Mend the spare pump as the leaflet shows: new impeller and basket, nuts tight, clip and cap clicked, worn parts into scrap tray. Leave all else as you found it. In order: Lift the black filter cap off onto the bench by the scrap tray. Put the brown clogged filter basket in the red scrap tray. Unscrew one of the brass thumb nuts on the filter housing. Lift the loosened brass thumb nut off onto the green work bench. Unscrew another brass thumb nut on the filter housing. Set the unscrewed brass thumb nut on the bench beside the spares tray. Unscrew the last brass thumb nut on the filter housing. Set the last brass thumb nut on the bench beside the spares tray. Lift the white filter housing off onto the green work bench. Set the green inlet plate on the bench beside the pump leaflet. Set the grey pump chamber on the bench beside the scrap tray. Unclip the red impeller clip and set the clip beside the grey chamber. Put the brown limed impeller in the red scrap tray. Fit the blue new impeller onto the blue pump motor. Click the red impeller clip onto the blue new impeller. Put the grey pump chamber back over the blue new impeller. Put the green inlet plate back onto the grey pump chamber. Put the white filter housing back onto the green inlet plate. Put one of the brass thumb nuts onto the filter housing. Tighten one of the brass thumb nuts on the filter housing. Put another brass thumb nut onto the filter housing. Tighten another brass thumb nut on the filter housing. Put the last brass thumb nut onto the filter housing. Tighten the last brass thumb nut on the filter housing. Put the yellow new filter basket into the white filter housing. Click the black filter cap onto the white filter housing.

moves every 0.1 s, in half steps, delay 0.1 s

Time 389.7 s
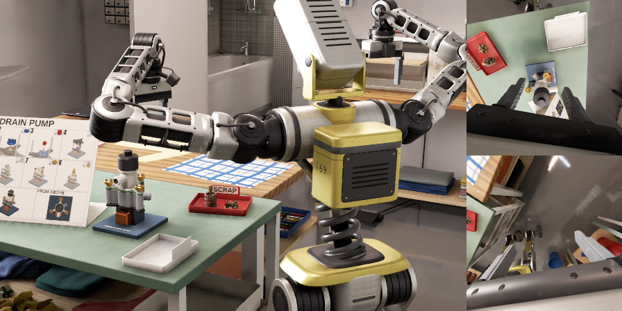C516 R608587754500600500593500537110e659565714 L447604677500600499424500435070e434581614

done
